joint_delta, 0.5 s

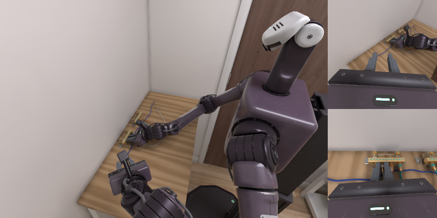R joints 45 6 -78 80 17 -64 -133, 604 117 34, 82 12 -57, 24 -96 15, 9. L joints -36 50 65 130 -71 14 -113, 416 351 237, 71 -50 -50, -57 -82 0, 28. Torso joints 728. Base. Camera 153 578 730, 37 -70 -61, -87 -49 3

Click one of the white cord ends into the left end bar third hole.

R458513570514457559528491 L500501499498501500499500 B500500500
